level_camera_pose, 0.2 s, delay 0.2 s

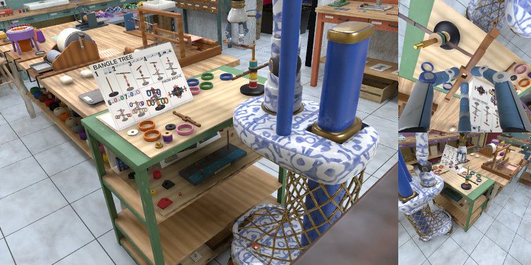R 144 426 1488, -2 100 0, -76 -1 -65, 27, tips 0 -20 146, 19 12 146, -20 11 146. Base. Camera 1560, -4 51 86, 100 7 0
R536607622498600500424499435027t500500500i500500500m500500500 B500500500

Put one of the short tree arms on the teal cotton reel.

R552594634499600500424499435013t500512494i485491492m516490492
